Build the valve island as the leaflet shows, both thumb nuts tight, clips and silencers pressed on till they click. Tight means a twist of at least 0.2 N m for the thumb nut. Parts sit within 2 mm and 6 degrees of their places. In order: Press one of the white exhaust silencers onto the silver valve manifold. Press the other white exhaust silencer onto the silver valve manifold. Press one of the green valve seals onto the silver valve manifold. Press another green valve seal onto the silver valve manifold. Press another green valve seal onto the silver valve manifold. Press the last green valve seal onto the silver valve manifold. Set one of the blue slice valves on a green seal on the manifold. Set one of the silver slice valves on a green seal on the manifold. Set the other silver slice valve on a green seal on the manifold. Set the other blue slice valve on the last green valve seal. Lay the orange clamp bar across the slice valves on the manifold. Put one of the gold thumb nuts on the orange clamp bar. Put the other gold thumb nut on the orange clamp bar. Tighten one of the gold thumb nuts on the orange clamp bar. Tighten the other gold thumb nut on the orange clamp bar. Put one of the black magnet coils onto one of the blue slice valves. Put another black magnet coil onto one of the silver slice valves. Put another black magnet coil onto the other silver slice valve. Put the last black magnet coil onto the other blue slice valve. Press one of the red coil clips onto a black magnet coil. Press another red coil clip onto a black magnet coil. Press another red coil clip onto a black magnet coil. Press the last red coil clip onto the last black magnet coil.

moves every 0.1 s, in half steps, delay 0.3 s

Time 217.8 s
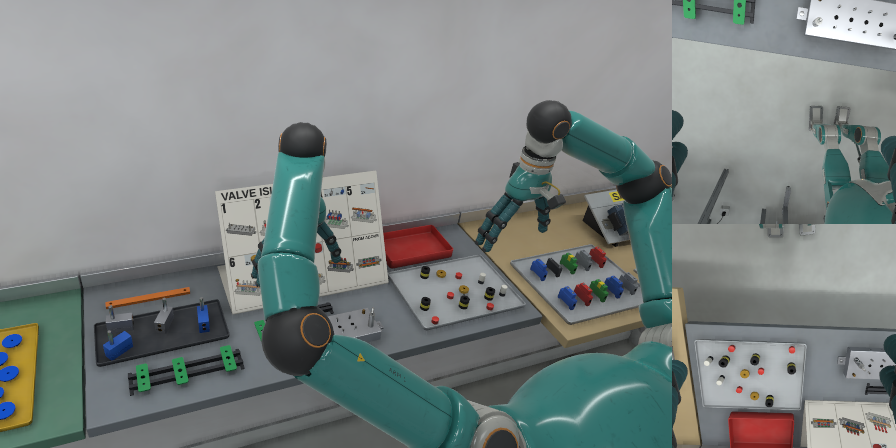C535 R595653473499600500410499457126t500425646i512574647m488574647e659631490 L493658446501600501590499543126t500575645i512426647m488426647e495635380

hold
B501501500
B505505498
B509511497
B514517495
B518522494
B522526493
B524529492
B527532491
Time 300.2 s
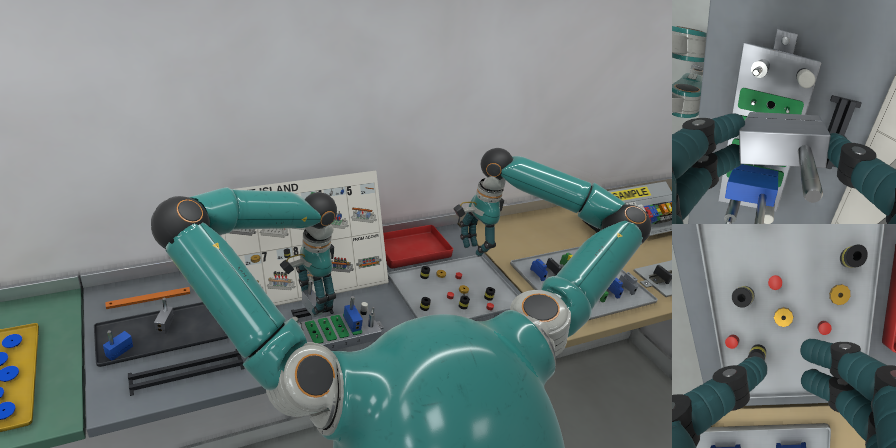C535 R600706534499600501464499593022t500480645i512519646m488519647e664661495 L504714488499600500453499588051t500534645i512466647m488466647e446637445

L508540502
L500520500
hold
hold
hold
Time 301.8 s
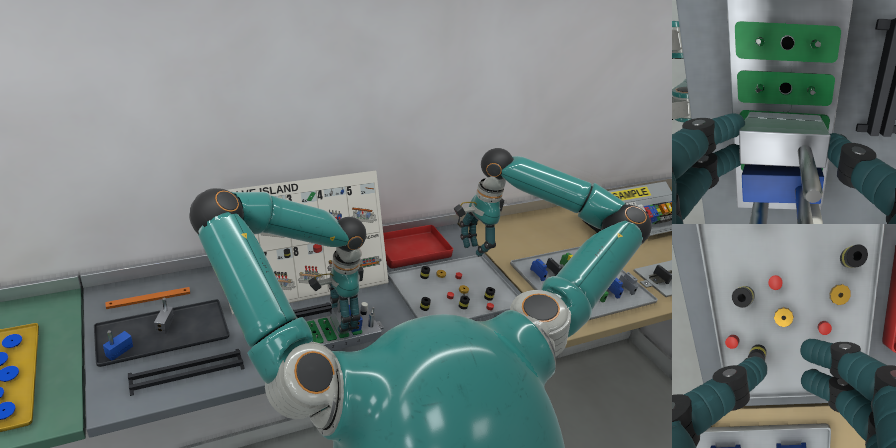C535 R600706534499600501464499593022t500480645i512519646m488519647e664661495 L517730490500600501465499594051t500534645i512466647m488466647e456642459

L500500500t500499500i500500501m500500501
Lt500501500i500498500m500498500
Lt500502500i500497500m500497500
Lt500504500i500496500m500496500
L500498500t500507500i500494500m500494500
L500480500e500486491
L496458500t500503500e498476481
L479436501
L457426501500502500500
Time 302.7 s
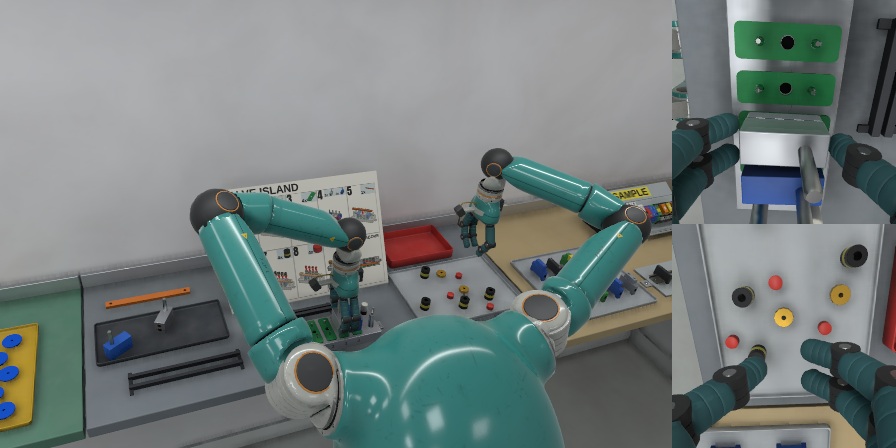C535 R600706534499600501464499593022t500480645i512519646m488519647e664661495 L517730490500600501465499594061t500540646i512461647m488461647e456643459

L423446502500510500500
L392476502500518500500
L375496501499520502500
L370502501499520502500e433528429
L372506502500518500500e445526431
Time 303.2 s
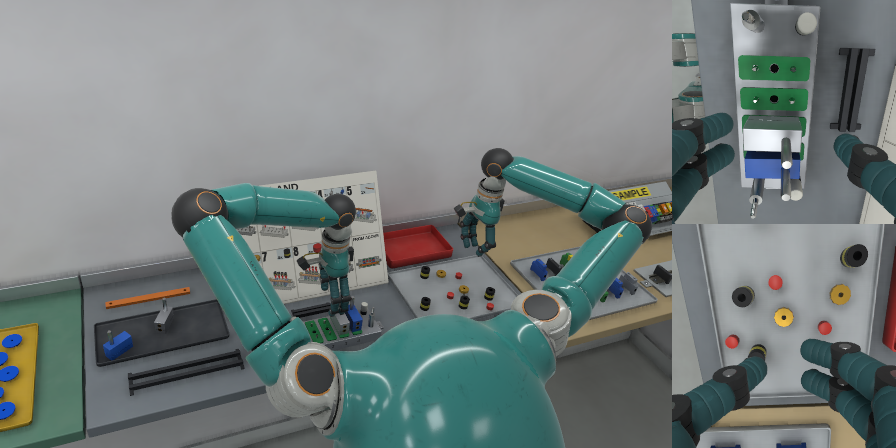C535 R600706534499600501464499593022t500480645i512519646m488519647e664661495 L508715490500600501468499595067t500542646i512459647m488458647e448638449

L372506502500516500500
L372506502499518502500
L371506503499518502500
L371504503499518502500
L371504503499518502500
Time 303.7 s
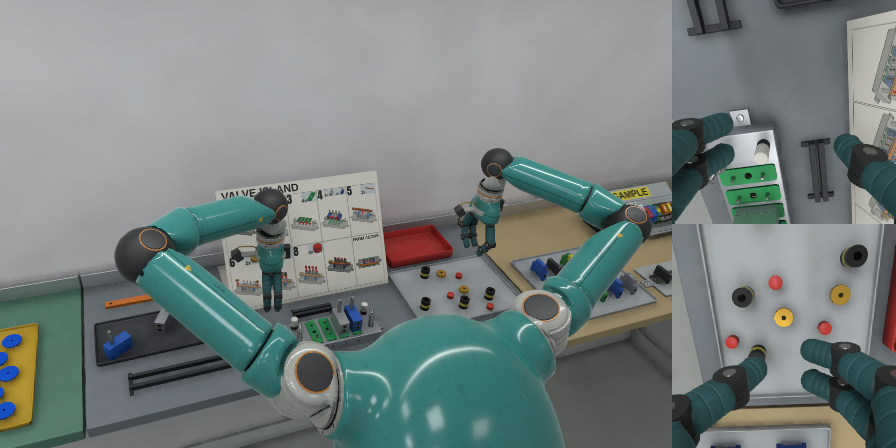C535 R600706534499600501464499593022t500480645i512519646m488519647e664661495 L473715491501600501485499599067t500542646i512459647m488458647e430646430

L374504502499516502500e488512470
L374506502501516503500
L383504502501516503500
L397506501499516502500
L428512502
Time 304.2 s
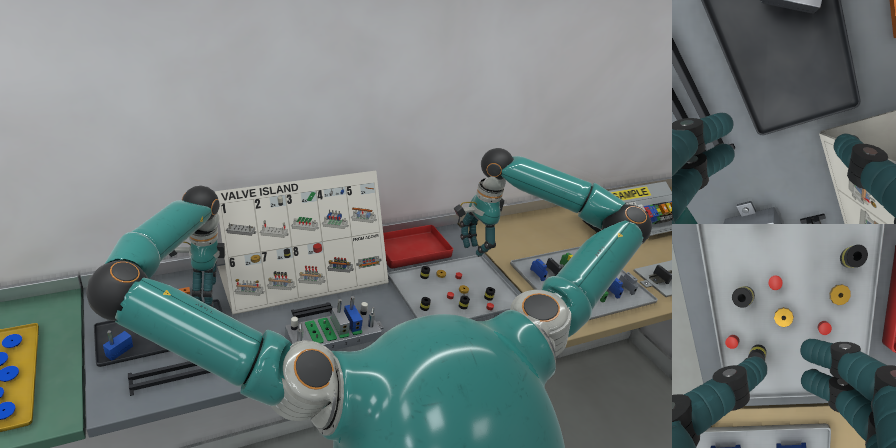C535 R600706534499600501464499593022t500480645i512519646m488519647e664661495 L438716491501600500502500600067t500542646i512459647m488458647e424653418

L461518503502506501500
L484514501
hold
hold
hold
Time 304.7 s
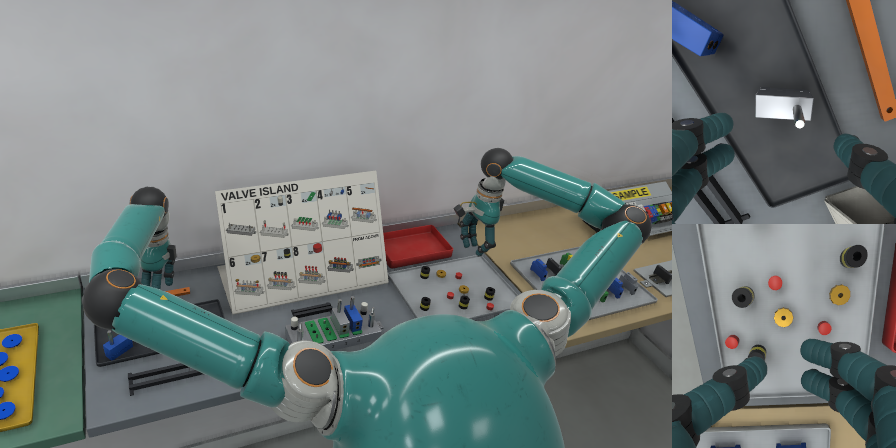C535 R600706534499600501464499593022t500480645i512519646m488519647e664661495 L415719491501600500513500599067t500542646i512459647m488458647e422657417

L502520501
L502542501
L502558501
L500560500499498502500
L500552500e500506509
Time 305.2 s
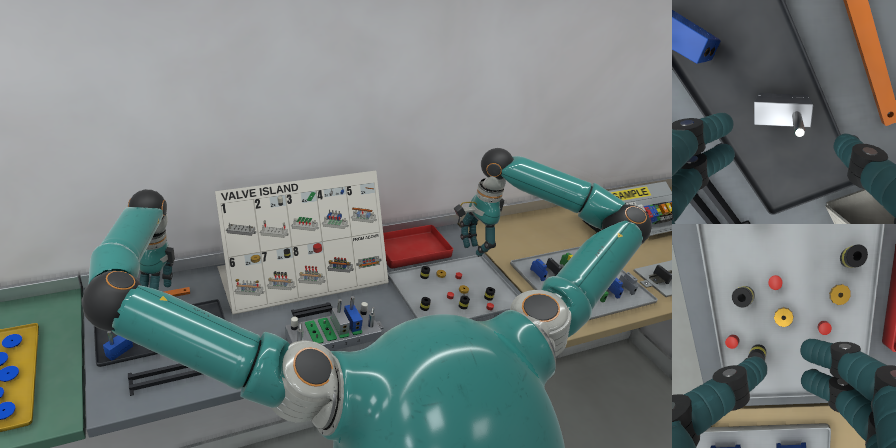C535 R600706534499600501464499593022t500480645i512519646m488519647e664661495 L415720491500600501513499599067t500542646i512459647m488458647e422658417

L500536500500500500500
L502518501
hold
hold
L500500500
